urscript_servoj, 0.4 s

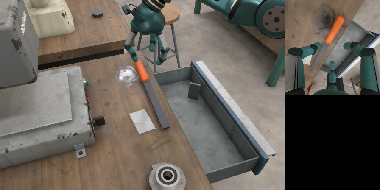R joints -37 49 56 31 -80 129, 516 395 103, 0 0 -100, -2 -100 0, 67, tips 0 -42 152, 36 21 152, -36 21 153. Torso joints 744. Camera -62 574 530, 69 -18 -71, -29 -96 -3
servoj([-0.6406, 0.8557, 0.9752, 0.5456, -1.3878, 2.2539])
rq_move(140)
set_thumb([0.000, -0.042, 0.152])
set_index([0.036, 0.021, 0.152])
set_middle([-0.036, 0.021, 0.153])
set_torso([0.744])

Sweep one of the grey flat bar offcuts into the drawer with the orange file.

halt
